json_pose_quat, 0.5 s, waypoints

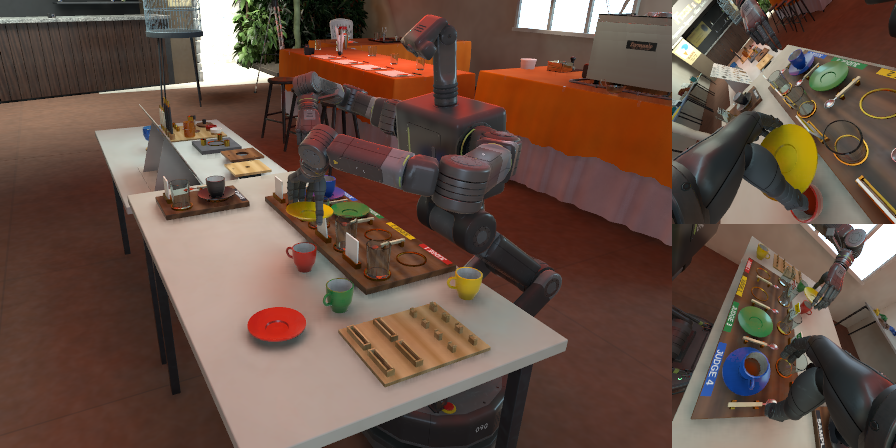R 302 -297 153, 0 0 -100, 36 93 0, 74, tips 14 2 124, 24 91 125, 6 92 126, -10 41 66, -21 39 59. L 475 60 130, 0 -4 -100, 17 98 -4, 96, tips 15 16 121, 21 -109 123, 4 -107 125, -13 -106 121, -28 -101 104. Base. Camera 976 1143 622, -42 -81 -40, -89 46 1
{"right": {"position": [0.302, -0.297, 0.153], "rotation": [0.002, -0.186, -0.983, 0.000], "gripper": 0.074, "thumb": [0.014, 0.002, 0.124], "index": [0.024, 0.091, 0.125], "middle": [0.006, 0.092, 0.126], "ring": [-0.010, 0.041, 0.066], "little": [-0.021, 0.039, 0.059]}, "left": {"position": [0.475, 0.060, 0.130], "rotation": [0.002, 0.085, 0.996, -0.019], "gripper": 0.096, "thumb": [0.015, 0.016, 0.121], "index": [0.021, -0.109, 0.123], "middle": [0.004, -0.107, 0.125], "ring": [-0.013, -0.106, 0.121], "little": [-0.028, -0.101, 0.104]}, "base": [0.000, 0.000, 0.000]}

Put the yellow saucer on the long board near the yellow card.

{"right": {"thumb": [0.015, 0.002, 0.124]}, "left": {"position": [0.351, 0.058, 0.149], "rotation": [-0.011, 0.342, 0.940, -0.017], "gripper": 0.094, "thumb": [0.012, 0.006, 0.123], "index": [0.019, -0.099, 0.126], "middle": [0.004, -0.100, 0.127], "ring": [-0.011, -0.101, 0.122]}}
